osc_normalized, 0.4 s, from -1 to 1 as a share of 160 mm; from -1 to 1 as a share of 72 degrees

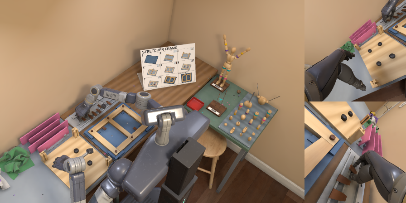R 660 -26 9, 17 -1 -98, 3 100 -1, 13, tips 15 27 125, 15 67 125, 7 43 74, -10 40 66, -21 39 59. L 348 322 203, 0 0 -100, -100 0 0, 96, tips 15 12 123, 21 -106 124, 4 -106 125, -13 -107 122, -28 -104 102. Base. Camera -335 659 1571, 37 -54 -76, -76 -64 9

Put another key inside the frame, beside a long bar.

[-0.004, -0.006, -0.004, 0.000, 0.000, 0.000, 0.72, 0.004, -0.006, -0.006, 0.007, -0.005, 0.000, 0.000, 0.000, 0.000, 0.000, 0.000, 0.000, 0.000, 0.000, 0.000, 0.000, 0.000, 0.000, 0.000, 0.000, 0.000, -1.00, 0.000, 0.000, 0.000, 0.000, 0.000, 0.000, 0.000, 0.000, 0.000, 0.000, 0.000, 0.000, 0.000, 0.000, 0.000, 0.000, 0.000, 0.000]
